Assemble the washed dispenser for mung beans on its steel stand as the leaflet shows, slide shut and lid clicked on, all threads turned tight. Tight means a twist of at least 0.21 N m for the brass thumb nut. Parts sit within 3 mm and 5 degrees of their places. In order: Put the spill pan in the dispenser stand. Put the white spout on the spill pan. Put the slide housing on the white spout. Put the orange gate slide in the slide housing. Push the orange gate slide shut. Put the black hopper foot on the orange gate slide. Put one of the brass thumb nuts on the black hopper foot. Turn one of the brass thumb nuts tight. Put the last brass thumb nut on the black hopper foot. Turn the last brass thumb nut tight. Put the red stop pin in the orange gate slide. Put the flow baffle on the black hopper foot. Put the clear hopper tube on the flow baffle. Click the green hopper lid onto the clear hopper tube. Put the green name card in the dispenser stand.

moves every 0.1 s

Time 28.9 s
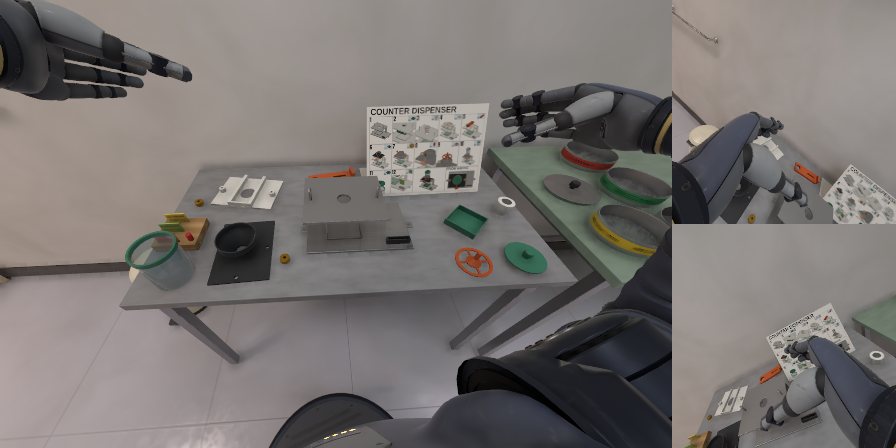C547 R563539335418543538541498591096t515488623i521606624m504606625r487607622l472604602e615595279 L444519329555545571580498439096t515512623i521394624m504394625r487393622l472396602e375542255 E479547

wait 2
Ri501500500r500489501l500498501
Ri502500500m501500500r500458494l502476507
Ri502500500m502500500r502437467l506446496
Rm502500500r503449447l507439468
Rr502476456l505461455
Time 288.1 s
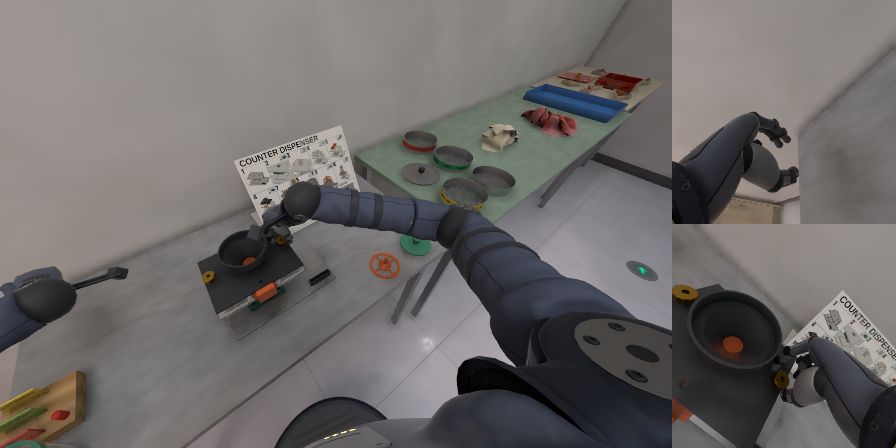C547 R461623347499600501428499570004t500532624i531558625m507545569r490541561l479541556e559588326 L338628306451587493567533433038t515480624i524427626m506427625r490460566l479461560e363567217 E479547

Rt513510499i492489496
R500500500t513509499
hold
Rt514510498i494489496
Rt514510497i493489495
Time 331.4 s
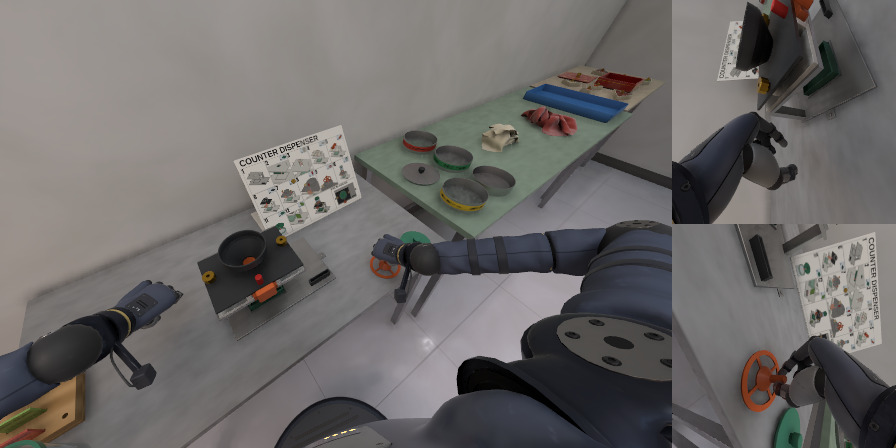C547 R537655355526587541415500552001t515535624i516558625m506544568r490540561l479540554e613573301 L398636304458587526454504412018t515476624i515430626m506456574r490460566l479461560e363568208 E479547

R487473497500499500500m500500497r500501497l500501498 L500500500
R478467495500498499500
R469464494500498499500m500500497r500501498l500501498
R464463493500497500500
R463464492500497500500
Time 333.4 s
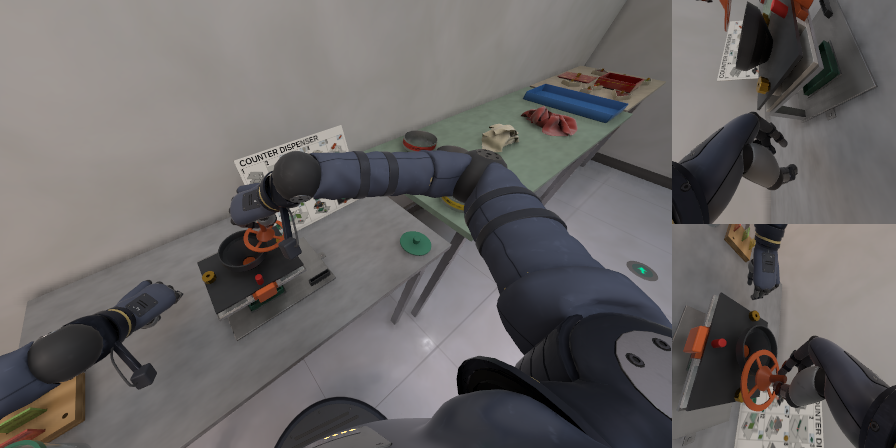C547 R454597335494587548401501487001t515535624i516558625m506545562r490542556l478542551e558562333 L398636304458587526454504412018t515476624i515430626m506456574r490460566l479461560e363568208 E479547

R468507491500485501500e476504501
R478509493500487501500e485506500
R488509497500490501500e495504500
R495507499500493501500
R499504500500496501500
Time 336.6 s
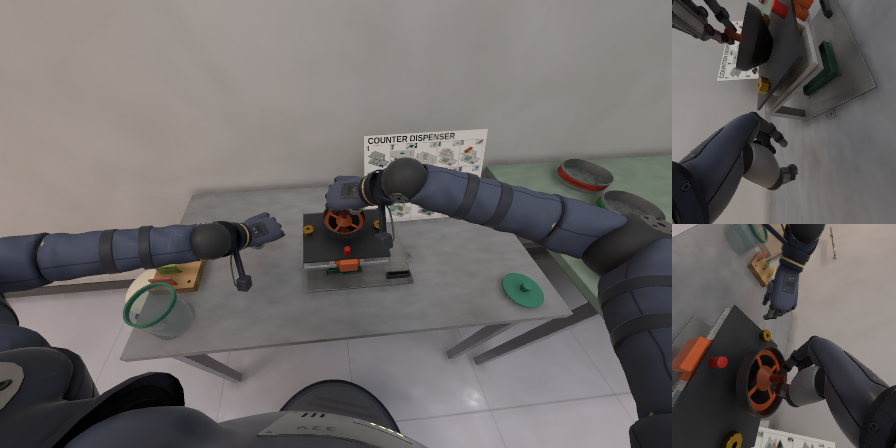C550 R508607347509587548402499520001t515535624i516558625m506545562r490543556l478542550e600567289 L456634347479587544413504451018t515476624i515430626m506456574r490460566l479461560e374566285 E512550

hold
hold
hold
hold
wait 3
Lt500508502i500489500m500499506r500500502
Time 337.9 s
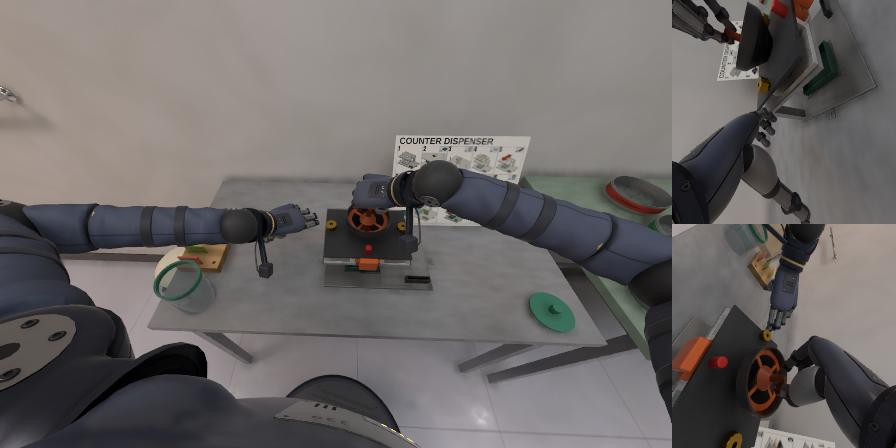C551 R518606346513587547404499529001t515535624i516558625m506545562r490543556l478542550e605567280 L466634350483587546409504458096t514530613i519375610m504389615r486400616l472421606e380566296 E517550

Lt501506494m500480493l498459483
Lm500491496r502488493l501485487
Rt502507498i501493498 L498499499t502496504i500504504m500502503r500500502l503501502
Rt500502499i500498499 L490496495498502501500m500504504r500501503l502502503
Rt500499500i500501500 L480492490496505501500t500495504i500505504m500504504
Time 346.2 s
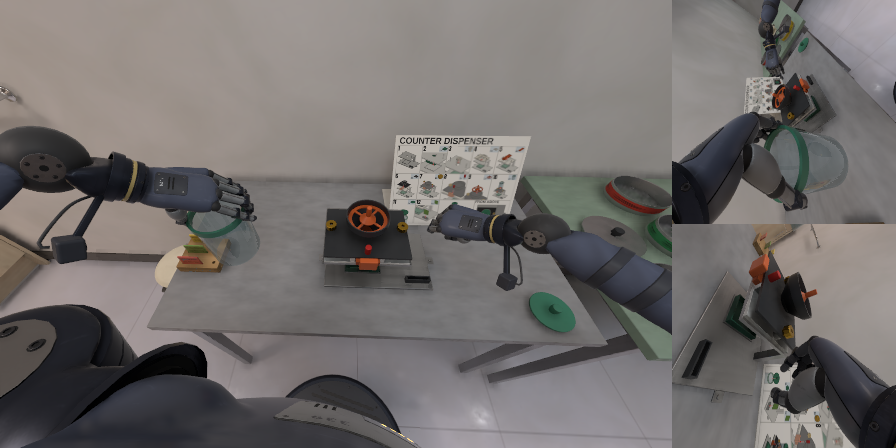C551 R567625341504587550407485534016t515525624i515568625m507543574r490540566l478539559e629573245 L444584321500593536401506487096t514514621i521392623m505401625r488402622l472402606e364542244 E517550

L544473517501503499500
L545476517500503500500
L546479518500503500500
L548483518500503499500e527522576
L549486517500504499500t498485503m500510500
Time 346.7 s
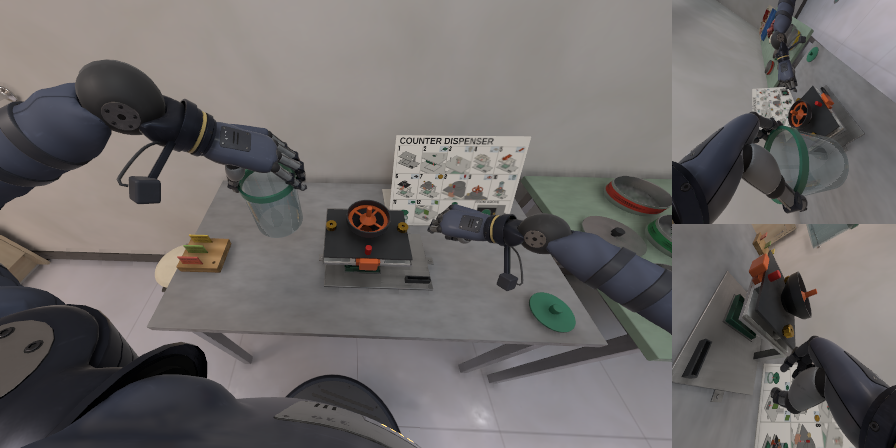C551 R567625341504587550407485534016t515525624i515568625m507543574r490540566l478539559e629573244 L470573331503593536400506493096t514516620i521394624m505402626r488403622l472402606e372553284 E517550

L550489516501505500500
L551492516501505500500
L551496515501505500500
L551500515501506500500t499484503r500503500
L550505514501507499500e543504531
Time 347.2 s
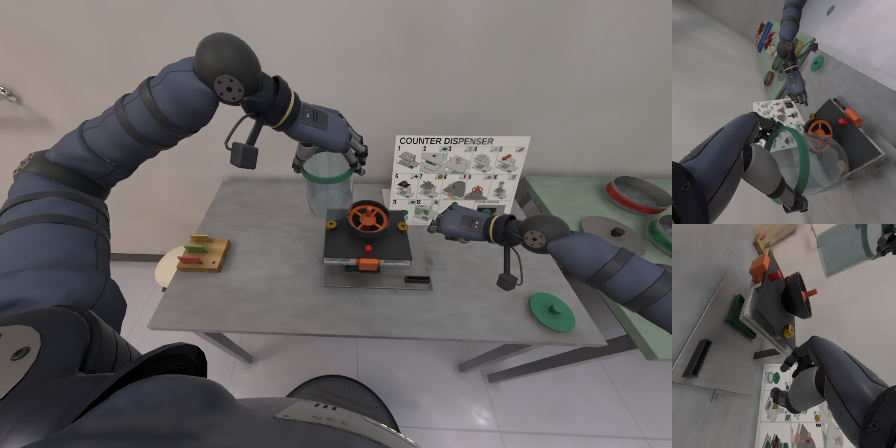C551 R567625341504587550407485534016t515525624i515568625m507543574r490540566l478539559e629573244 L498571340506593536400506503096t514516620i521394624m505402626r488403622l472402606e397559314 E517550

L549510512500507499500e540505525
L543516510500507500500
L536520508501507500500
L524521505501506499500
L512520502501505499500t499485503i498516504r500504500
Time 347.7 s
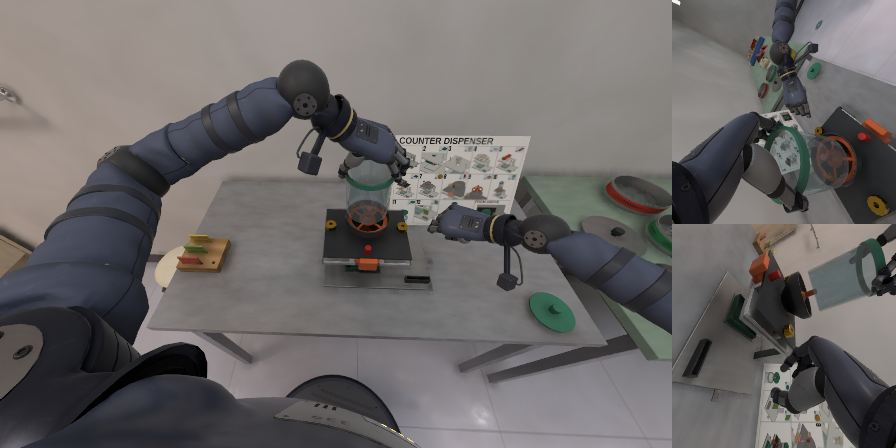C551 R567625341504587550407485534016t515525624i515568625m507543574r490540566l478539559e628573244 L517581345511593535401506515096t515516620i521394624m505402626r488404622l472402606e415563324 E517550

L503513500501504499500
hold
Lr501502501
L500500500
hold
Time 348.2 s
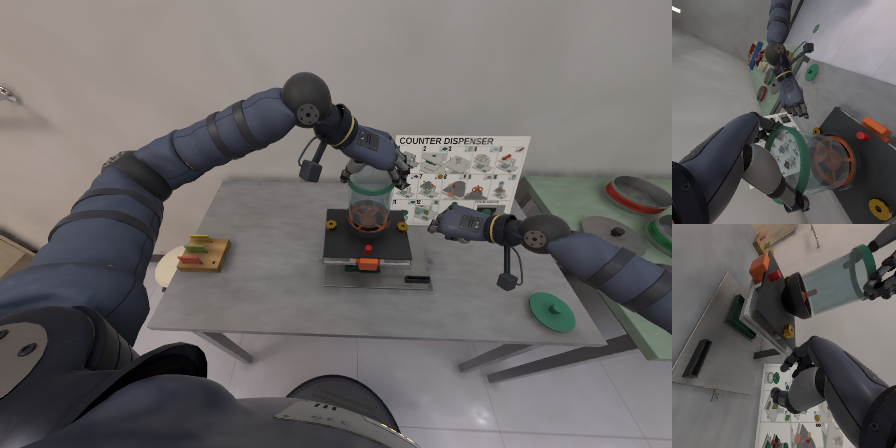C551 R567625341504587550407485534016t515525624i515568625m507543574r490540566l478539559e629573245 L518584345512593535402506518096t516516621i521394624m504402626r488404622l472402606e415565324 E517550

L501500499
L501500499499500501500
L502500499499500502500
L502501499499500502500
L502501498499500502500
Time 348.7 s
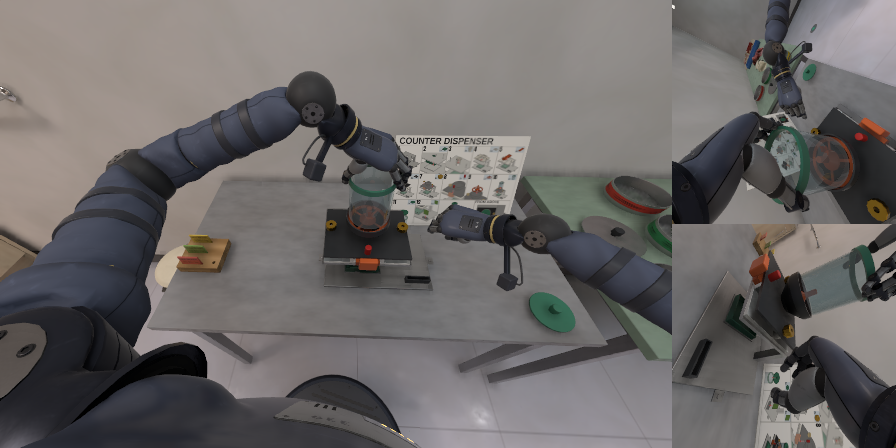C551 R567625341504587550407485534016t515525624i515568625m507543574r490540566l478539559e629573245 L519584345510594533402504518096t516516621i521394624m504402626r488404622l472402606e417565324 E517550

L502501498t496485503i499515504
L502501499500500501500
L501503499500500501500
L501504499500500501500
L500505499
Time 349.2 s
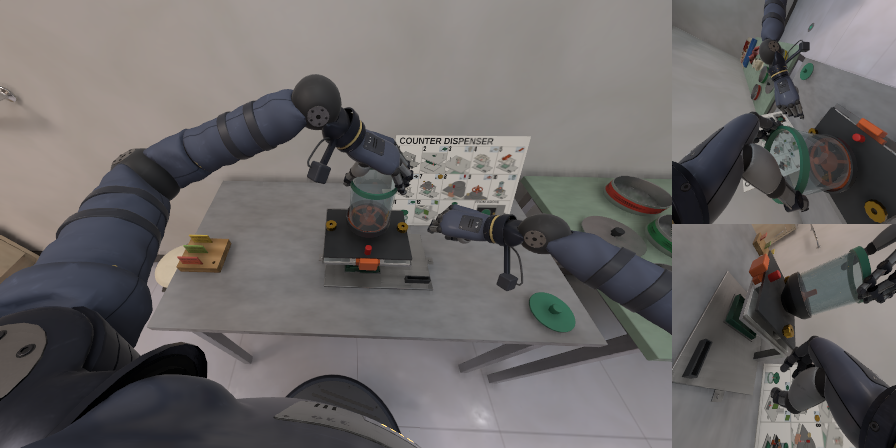C551 R567625341504587550407485534016t515525624i515568625m507543574r490540566l478539559e629573245 L520586344508594533402502518096t515516621i521395624m505402626r488403622l472402606e418565325 E517550

L500505500
L500506500
L501505500
L501505499
L500503499
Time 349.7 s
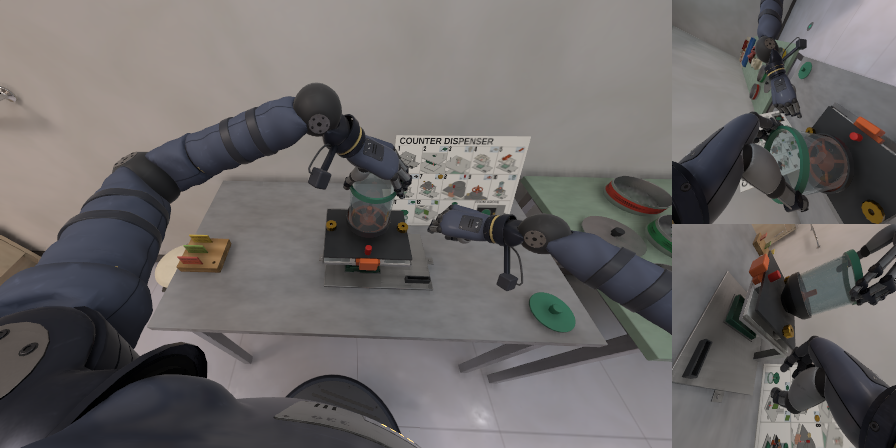C551 R567625341504587550407485534016t515525624i515568625m507543574r490540566l478539559e629573245 L520589344508594533402502518096t515516621i521395624m505402626r488403622l472402606e418566325 E517550

hold
hold
Ri500501500
Rt500491502i499512501m499501506r500500502
Rt500471501i500529498m498513525r499503518l501497507
Rt499453492i501549488m497550540r497528543l499508531
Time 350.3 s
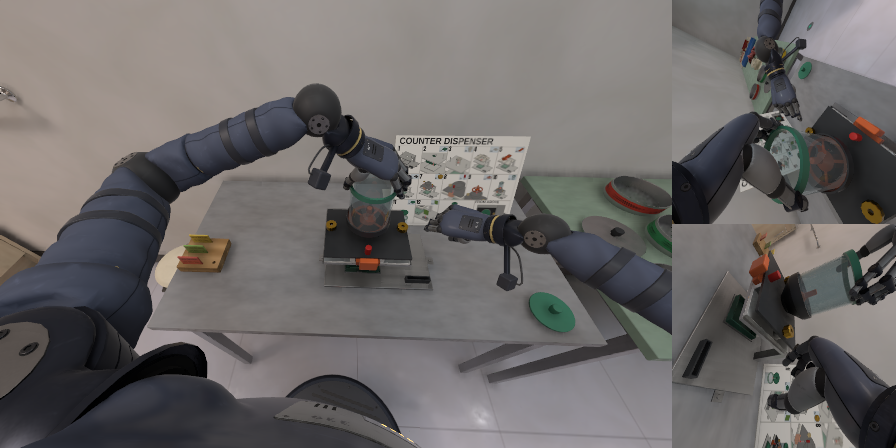C551 R567625342504586550407485534046t515507626i515588625m505549591r490540577l479537564e629573245 L519589344508594533402502518096t515516621i521395624m505402626r488403622l472402606e418567325 E517550

Rt499451483i503548482m497572530r497570543l494544545 Lt499485503m500511501
Rt498466482i503531484m498568508r498581521l489581521
Rt498483487i505514490m501539494r501558498l492574496
Rt501494494m501519493r501524492
Ri503502499r500512493l501511491
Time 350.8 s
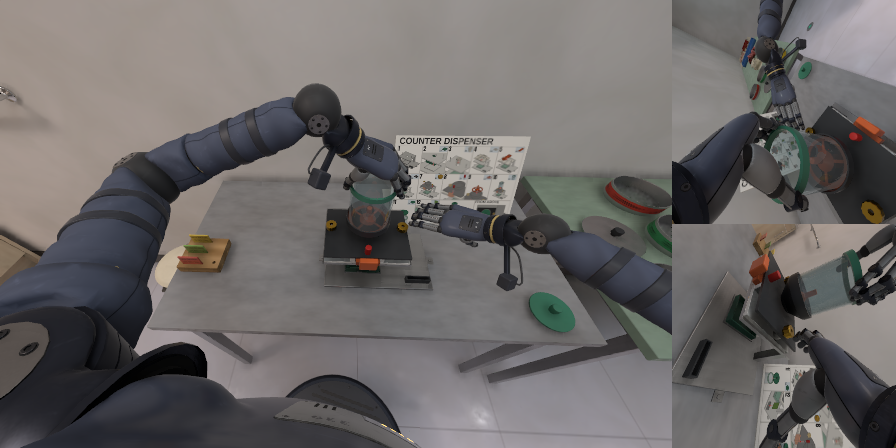C551 R567625342504586550407485534096t514464607i521629607m504628609r488624608l469620589e629573245 L519589344508594533402502518096t515516621i521395624m504402626r488403622l472402606e418567325 E517550

Rt502499499i501501500l500506493 L500500500500500500500
hold
hold
hold
R510502494499500500500t500503503i500496503m500497503r500497503l501497504 L500501500t498488502i499511503m500509500
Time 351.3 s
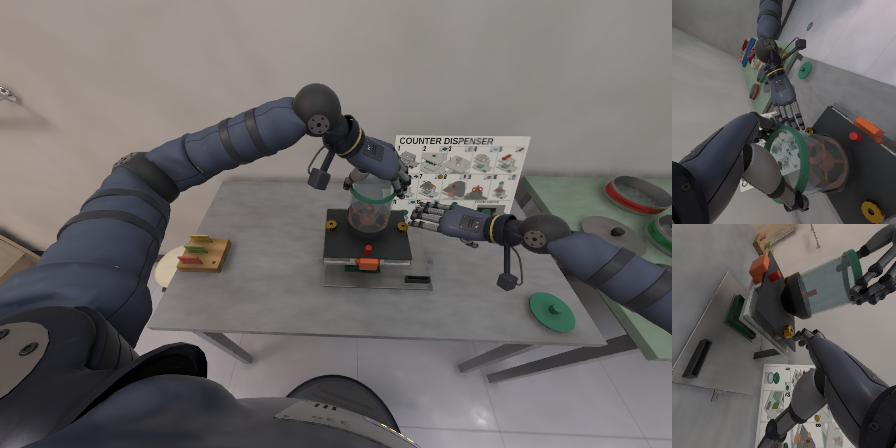C551 R567625341504587550407485534096t515464607i521630607m504630608r487631604l469625584e629573245 L519589344508594534402502518096t515516621i521395624m504402626r488403622l472402606e418566325 E517550

R521504487498500499500t500510509i500488510m500489510r500488510l503490511 L501502501t499496501i500504501m500503500r500501500
R532505479497499498500t500512509i500488510m500488510l502489511 Lt500501500i500499500m500499500r500499500l500499500
R539506474496499498500t500510507i500488509m500487509r500488509l501489510 Lt500502499i500499500m500498500r500498500l500498499
R544507472496499498500t500507504i500487508m500487508r500488508l500489509 Lt500502498i500496498m500497500r500496500l500496498
R545508472496498497500i500487507m500488506r500488507l500490508 L500500500t500503498i500495497m500496500r500495500l500496498
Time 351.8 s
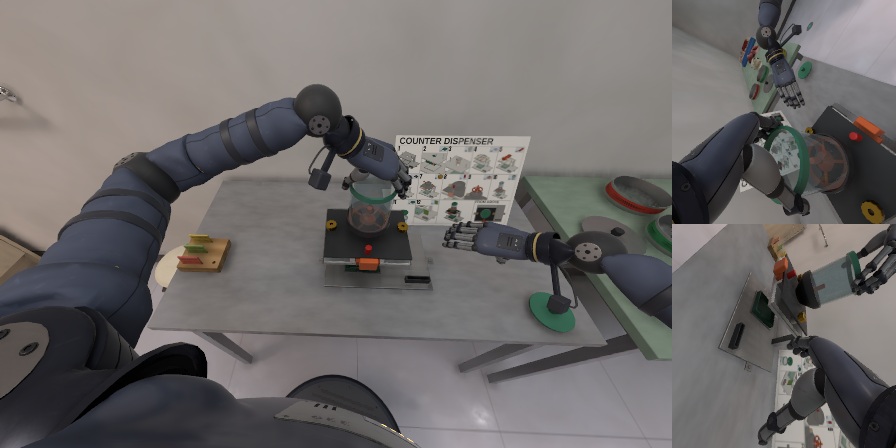C551 R585628330506589545406490533096t515477617i521614620m504614621r487615617l471610598e633571230 L520589344508594533402502518096t516520619i521392623m504400626r487401622l472401605e418567325 E517550

R546509474497498497500t500504502i500488506m500488504r500488505l501490506 L500493499t504508495i500490494m500484494r500483494l500490494
R547512475498498497500t500504502i500489503m500488501r500488502l501490506 L499485497t500507495i500493495m500485493r500484493l501492495
R547515476498499498500t500507504i500490502m500489501r500489501l501490505e503491478 L498484497499499498500t498502498r500489495l500490493
R547516477498499498500t500508504i500489500m500487500r500488500l500489504 L497486499499497496500t497498501m500496497r500495497
R547516478499499498500t500510504i500489499m500487500r500488500l500490503 L491489505499495493500t499498502
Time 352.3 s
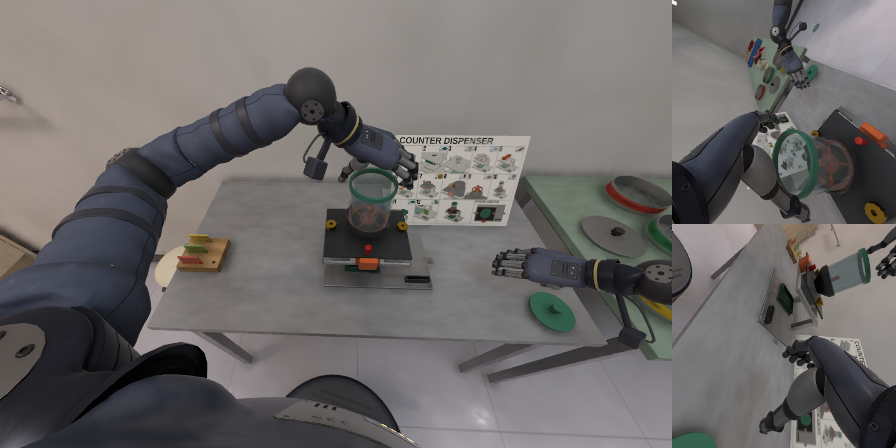C551 R613635315509590542405495530091t515487622i521593626m504592625r487594622l473590609e635566217 L518582344511594533401506515096t515524616i521384617m504383619r487383616l472387596e417564325 E517550

R546518478499499498500t500512503i500490500m500488500r500488500l500492501 L484492511499492490500t501499501l500497498
R546519479499499498500i500488500m500488500r500488500l500495500 L475495518498489489500t500499500
R545519480499499498500t500513500i500494500m500495500r500495500l500496500 L469499523498488489500
R541518482t500512500i500495500m500496500r500495500l500496500 L465504526498488489500
R534517486500500498500t500511500i500497500m500498500r500497500 L462509527499487490500
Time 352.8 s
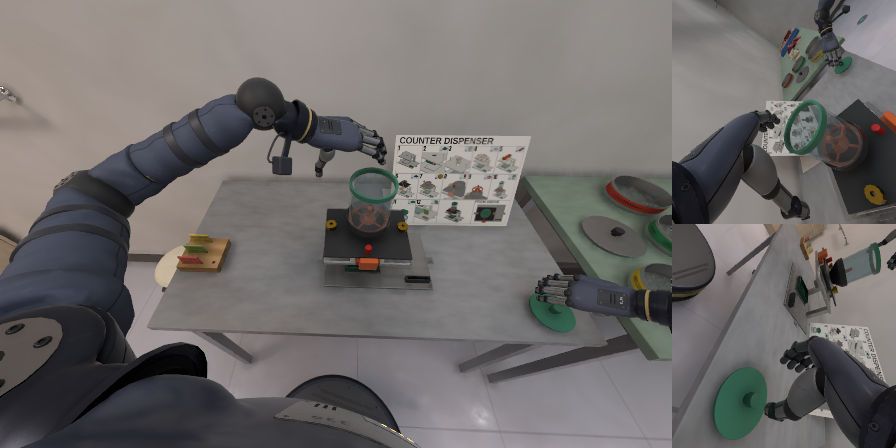C551 R638645304510591541404498529060t515505624i521581625m504580625r487581622l473581609e635568213 L503581355523591534404527493096t515523616i521383617m504383619r487382615l472387596e400568315 E517550

R525515490t500512500 L461515526500486492500e466501473
R517512493499500498500t500503500i500498500 L462521524500485494500
R509506497t500506500i500495500m500498500 L464526521500486495500
Rt499500500i500499500m501500500 L466528518501487495500
R500500500t500505500i500498500m500499500 L471527514501488496500
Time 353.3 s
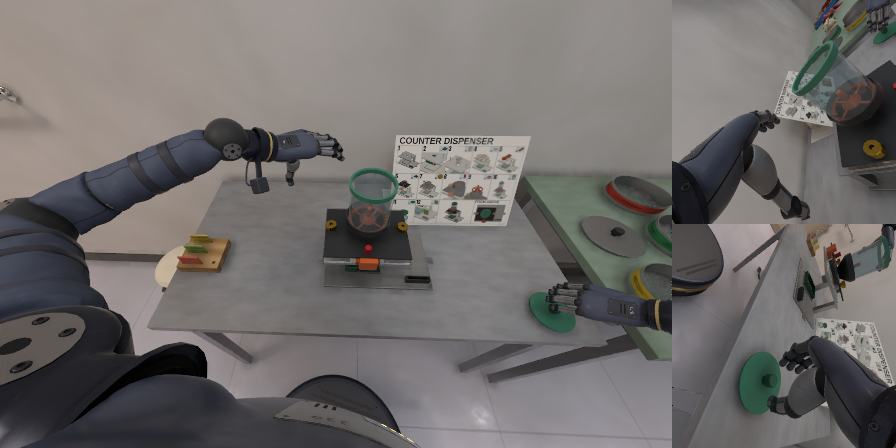C551 R644650302512591540404500529049t515513625i521576625m504578625r487579622l473581609e634570214 L483594367524588540413538469096t515523616i521383617m504383619r487382615l472387596e384570301 E517550

Rt500502500i500502500m500501500 L477525510501491497500
Ri500502500 L483519507501493497500
L488514506500495498500
L494507503
hold
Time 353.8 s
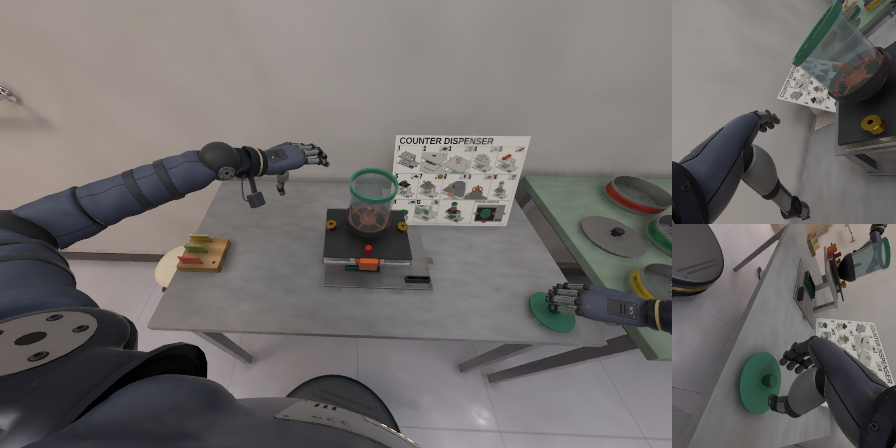C551 R644650301512591540404500529048t515515625i521578625m504578625r487579622l473581609e634570214 L476602370523587543417541461096t515523616i521383617m504383619r487382615l472387596e380570295 E517550

L500500500
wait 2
R500502501
R500505501
R500506501500499501500
R500506501
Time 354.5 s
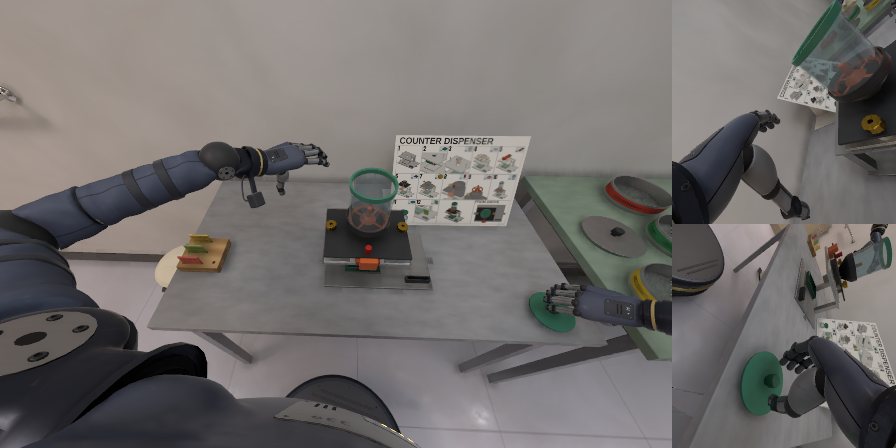C551 R644652302511591540404500528048t515515625i521578625m504578625r487579622l473581609e634572215 L476602370523587543417541461096t515523616i521383617m504383619r487382615l472387596e380570295 E517550

R500505501
R500505501
R500505501
R500505502
R501505502
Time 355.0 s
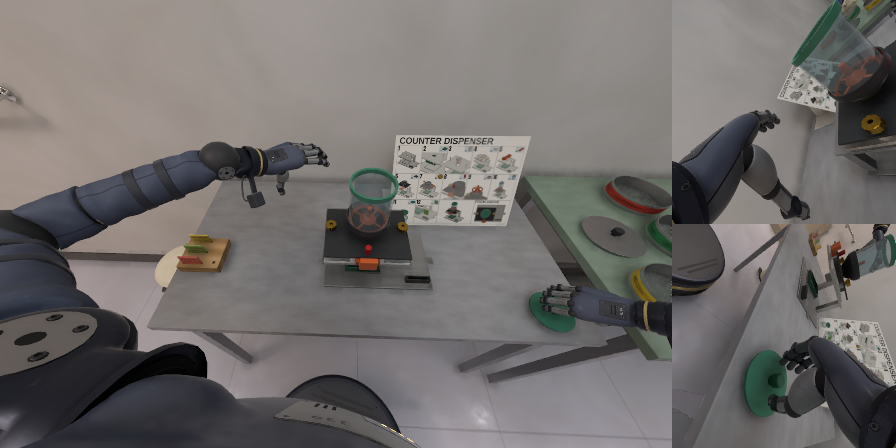C551 R644655303511591540404499528048t515515625i521578625m504578625r487579622l473581609e634574217 L476602370523587543417541461096t515523616i521383617m504383619r487382615l472387596e380570295 E517550

R501505501
R500505501
R500505501
hold
R500501500
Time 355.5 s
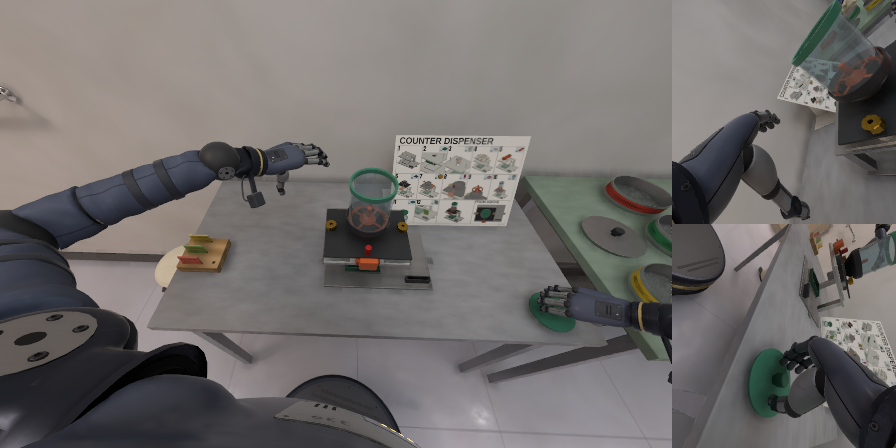C551 R645657303511591540404500528048t515515625i521578625m504578625r487579622l473581609e633575218 L476602370523587543417541461096t515523616i521383617m504383619r487382615l472387596e380570295 E517550

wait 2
Rt500505500i500495500m500495500r500495500l500495500
hold
Rt500505500i500495500m500495500r500495500l500495500
Rt500505500i500495500m500495500r500495500l500495500
Rt500504500i500495500m500495500r500495500l500495500
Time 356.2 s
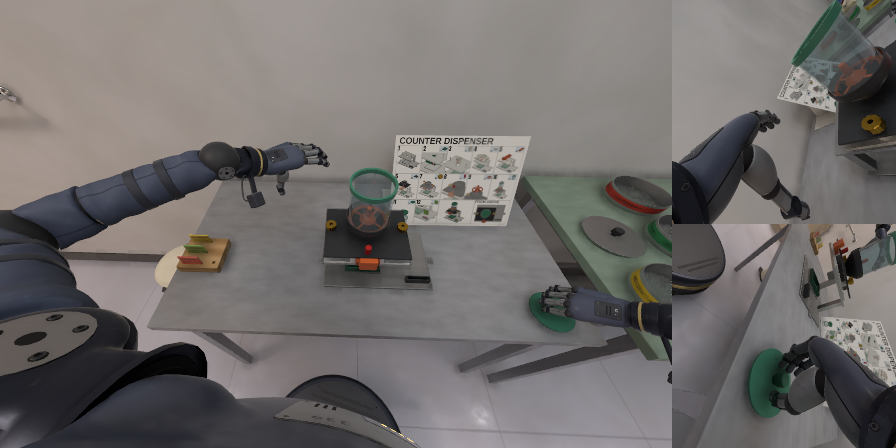C551 R645657303511591540404500528035t515521625i521571625m504571625r488572622l472573609e633575218 L476602370523587543417541461096t515523616i521383617m504383619r487382615l472387596e380570295 E517550

Rt500505500i500495500m500495500r500495500l500495500
Rt500505500i500495500m500495500r500495500l500495500
Rt500505500i500495500m500495500r500495500l500495500
Rt500505500i500495500m500495500r500495500l500495500
Rt500505500i500495500m500495500r500495500l500495500
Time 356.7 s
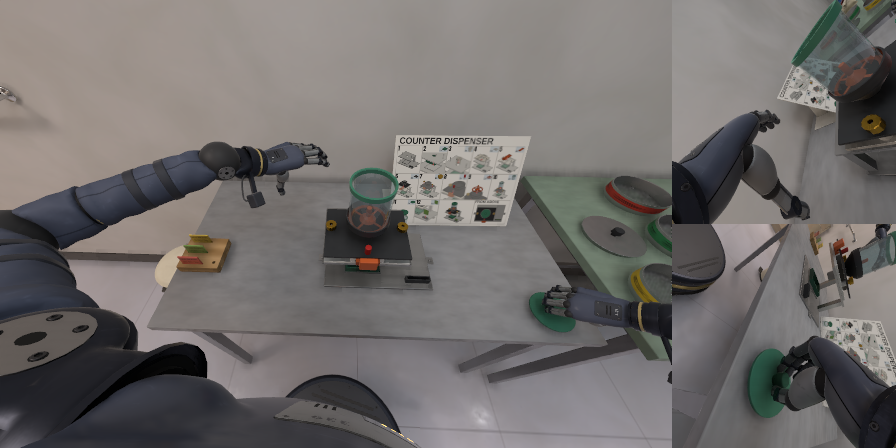C551 R645657303511591540404500528022t515528625i521564626m504564625r488565622l472566609e633575218 L476602370523587543417541461096t515523616i521383617m504383619r487382615l472387596e380570295 E517550

Rt500505500i500494500m500495500r500495500l500495500
Rt500502500i500499500m500499500r500494500l500495500
Rt501512496i500494498m500498499
Rt502523492i499489496m500496498
Rt503530488i499485494m500493496
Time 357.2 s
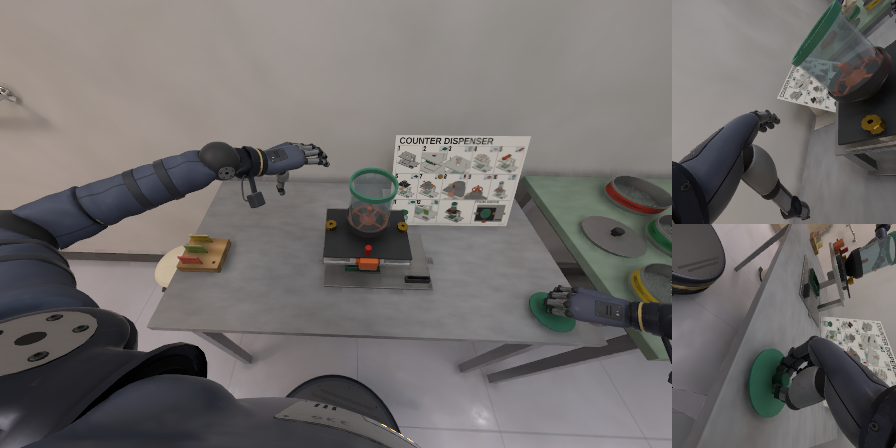C551 R645657303511591540404500528017t516531624i521562626m504562626r488558622l472560609e633575218 L476602370523587543417541461096t515523616i521383617m504383619r487382615l472387596e380570295 E517550

Rt502527489m500492496
R499495500t501520493i500487495m501493497r500498500l500498500
R499487500t501518494i500487496e503489497
R494476501501498500500
R485466504501496500500
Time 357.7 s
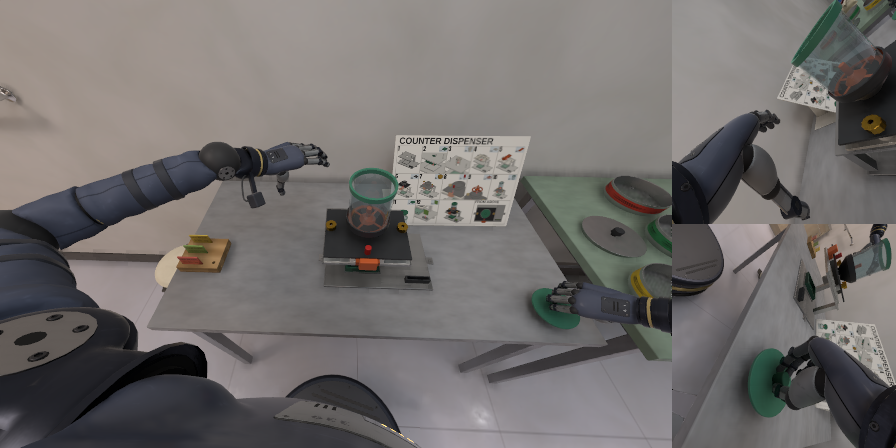C551 R642650303511590541403499526016t516532624i522563626m504563625r488556622l472558609e634572217 L476602370523587543417541461096t515523616i521383617m504383619r487382615l472387596e380570295 E517550

R475462506500495500500t502522492i498486495m500491497
R467462509500495500500t502524491i498484495
R463464510500494500500t502527489i499483494m500490496
R461466511500493500500
R461466512500493500500
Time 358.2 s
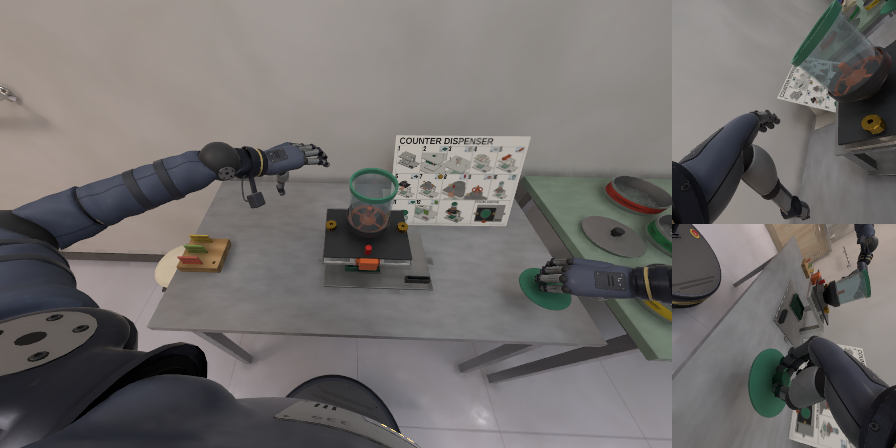C551 R623630309507590542401500515015t515532624i522562626m504563626r488556622l472558609e635565213 L476602370523587543417541461096t515523616i521383617m504383619r487382615l472387596e380570295 E517550

R462465513500493501500
R464464514500493501500
R465464514500493500500e501494515
R465462515500493500500e500496519
R467461515500492500500e499499523
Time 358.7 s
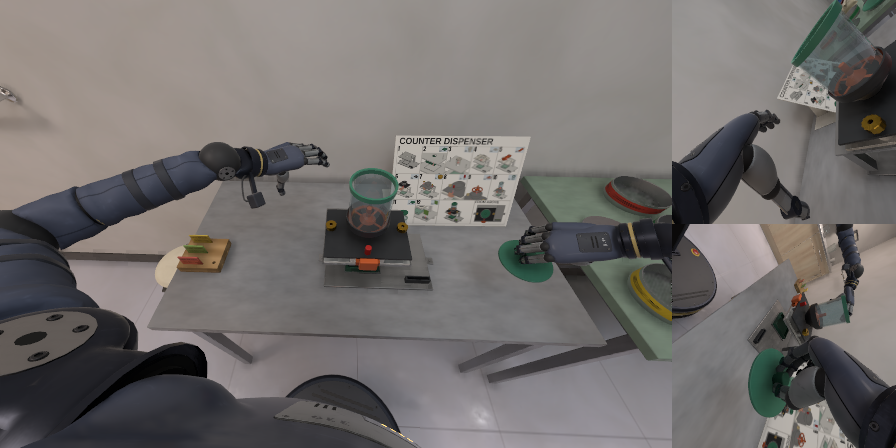C551 R603610316501590543400500502015t515532624i522562626m504563626r488556622l472558609e636563220 L476602370523587543417541461096t515523616i521383617m504383619r487382615l472387596e380571295 E517550

R467462515500492501500e498499527
R467462516500492501500e497497530
R465464516500492500500e496495531
R464465516500493500500e494495533
R461468517500493500500e492493535
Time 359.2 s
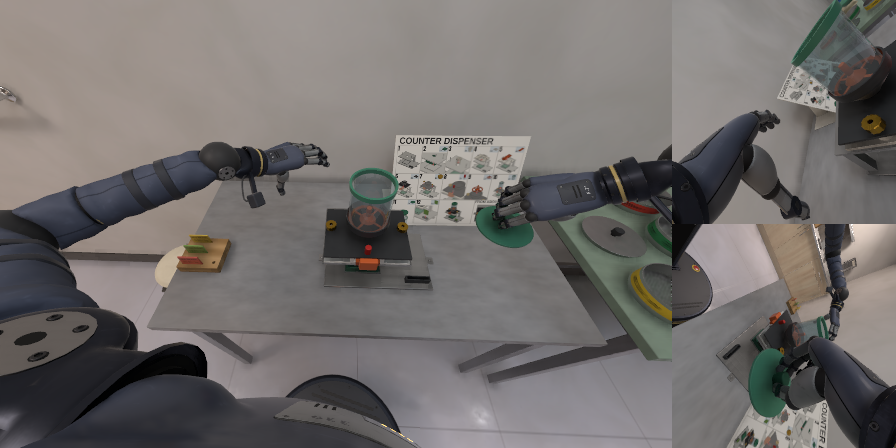C551 R584589325494591542401500487015t515532624i522562626m504563626r488556622l472558609e634561236 L476602370523587543417541461096t515523616i521383617m504383619r487382615l472387596e380571295 E517550

R459471517500493500500
R457474516500494501500t503526490i498482493m501489495
R456477517501494501500
R454482516501494500500
R452485516500495500500e479489538
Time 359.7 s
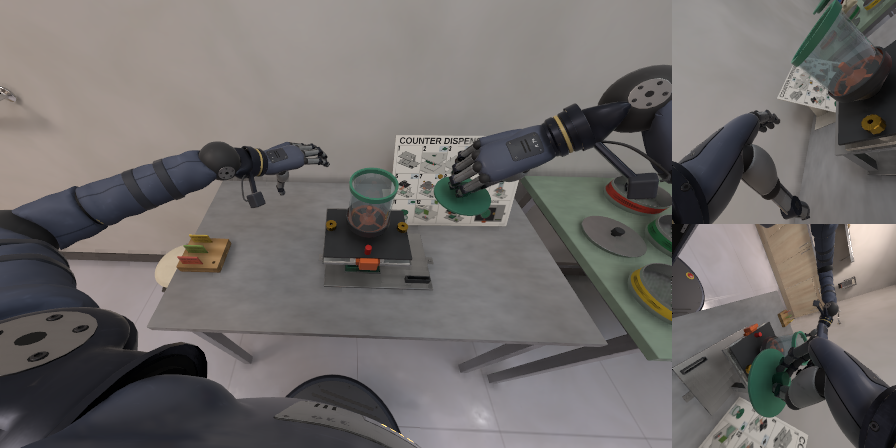C551 R559577334489590541403500475015t516532624i522562626m504562625r488556622l472558609e625557257 L476602370523587543417541461096t515523616i521383617m504383619r487382615l472387596e380570295 E517550

R451488515500495500500
R450490515500495500500
R450494514500496500500
R451497514501496501500e473493530
R455499512501496501500e473494526
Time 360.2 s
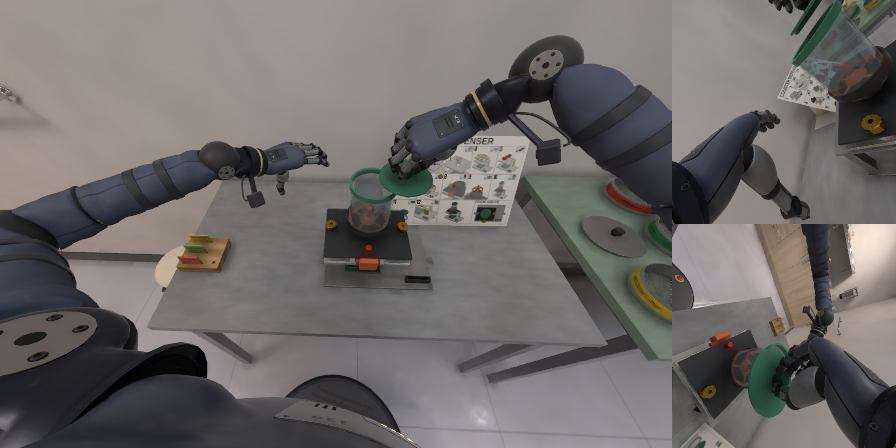C551 R531573342486591540406500467015t516532624i522562626m504562625r488556622l472558609e611553276 L476602370523587543417541461096t515523616i521383617m504383619r487382615l472387596e380570295 E517550

R461501510
R470503508501498500500
R480504505
R488504502
hold
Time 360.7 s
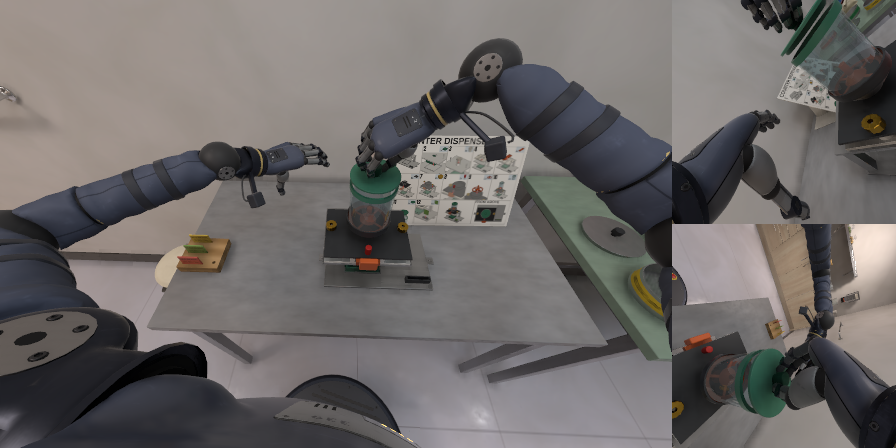C551 R519575345485590540407500464015t516532624i522562626m504562625r488556622l472558609e601552284 L476602370523587543417541461096t515523616i521383617m504383619r487382615l472387596e380570295 E517550

hold
hold
hold
hold
R500501500499500501500
R500502500498500501500
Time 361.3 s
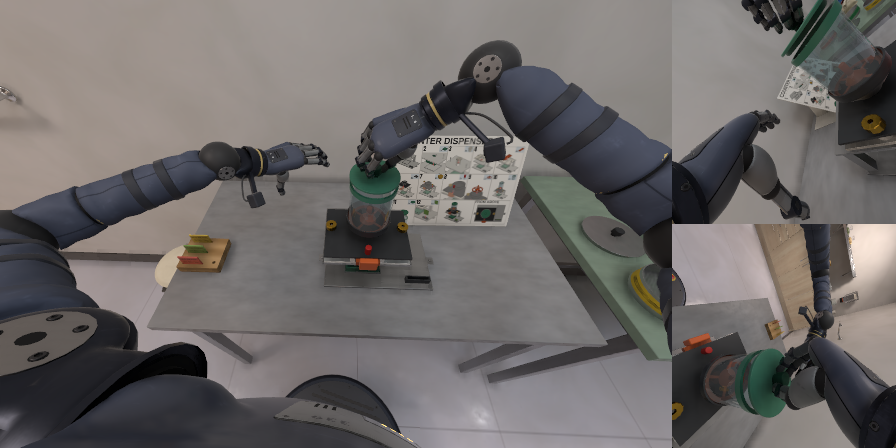C551 R519576345484591539407499465015t516532624i522562626m504562625r488556622l472558609e601553284 L476602370523587543417541461096t515523616i521383617m504383619r487382615l472387596e380570295 E517550

R501502500
R501502501499500501500
R501502500498500501500
R500502500
R500503500499499500500
